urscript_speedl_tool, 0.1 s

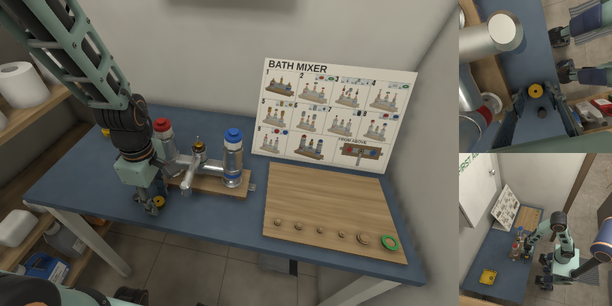R -184 503 316, 0 100 0, -21 0 -98, 47. Base. Camera 528, 1 71 70, 100 -2 0

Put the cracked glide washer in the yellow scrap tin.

speedl(in_tool([0.002, -0.002, -0.125, -0.02, 0.00, -0.06]), a=5)
rq_move(168)
set_base([0.000, 0.000, 0.00])
